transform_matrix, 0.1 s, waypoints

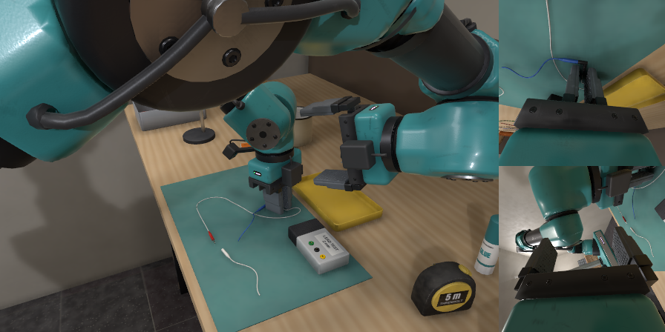R 677 -132 192, -32 91 -26, 6 -26 -96, 94. L 685 -12 16, 2 -7 -100, 97 25 0, 13. Camera 347 -495 435, 43 75 -49, 85 -52 -5
right matrix: 0.945 0.064 -0.320 0.677 0.325 -0.256 0.910 -0.132 -0.024 -0.965 -0.263 0.192; gripper: 0.094
left matrix: -0.249 0.968 0.015 0.685 0.966 0.250 -0.066 -0.012 -0.068 -0.002 -0.998 0.016; gripper: 0.013

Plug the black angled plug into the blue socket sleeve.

right matrix: 0.943 0.066 -0.326 0.677 0.332 -0.261 0.907 -0.132 -0.025 -0.963 -0.268 0.192
left matrix: -0.249 0.968 0.016 0.685 0.966 0.249 -0.067 -0.009 -0.069 -0.002 -0.998 0.036; gripper: 0.046
